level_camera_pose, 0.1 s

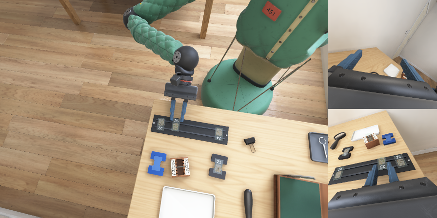R 9 644 198, -16 48 -86, -98 0 18, 26. L 345 428 -172, -90 7 -42, -43 -18 88, 110. Camera 675, -6 94 34, 100 6 0
R502661300484548414402500518026 L586607207410507458457482588110

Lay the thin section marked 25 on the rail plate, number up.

R502662299483549415402500519020
